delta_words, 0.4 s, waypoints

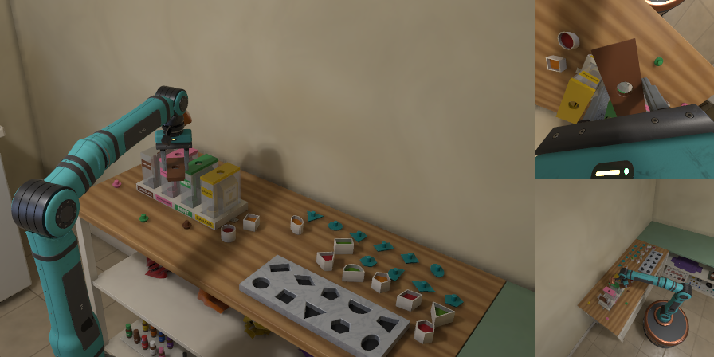R -279 879 1598, 0 100 -1, -99 0 -13, 57. Base. Camera 1103, 1 50 87, 100 -2 0

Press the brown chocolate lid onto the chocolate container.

R left 62 up 30 away 161 cw 30 close 10 B500500500
